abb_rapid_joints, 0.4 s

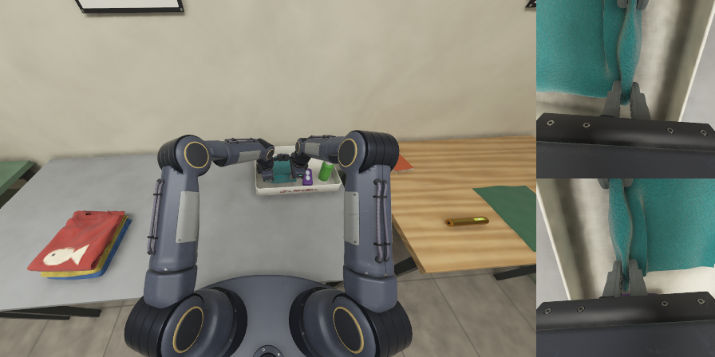R joints -13 56 -12 74 -4 42 -87, 617 -113 47, 17 15 -97, 98 8 18, 9. L joints -13 62 12 70 -37 47 -45, 607 -7 47, 19 -12 -97, -98 -8 -18, 12. Torso joints 500. Base. Head 0 50. Camera 51 0 710, 64 0 -77, 0 -100 0
T_ROB_R: MoveAbsJ [-12.9,55.8,-11.5,74.0,-4.1,42.3,-87.4], vmax, fine, tool0;
T_ROB_R: g_MoveTo 8.8;
T_ROB_L: MoveAbsJ [-12.7,62.5,11.9,69.9,-36.6,47.1,-45.2], vmax, fine, tool0;
T_ROB_L: g_MoveTo 11.7;
Set_torso [500.3];
Set_base [0.0,0.0,0.0];
Set_head [0.1,50.0];

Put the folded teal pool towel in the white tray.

T_ROB_R: MoveAbsJ [-12.6,56.5,-11.4,73.4,-4.1,42.6,-87.5], vmax, fine, tool0;
T_ROB_R: g_MoveTo 5.0;
T_ROB_L: MoveAbsJ [-12.4,63.2,12.1,69.0,-36.4,47.7,-45.7], vmax, fine, tool0;
T_ROB_L: g_MoveTo 7.5;
Set_base [0.0,-0.1,0.0];
Set_head [0.1,49.8];
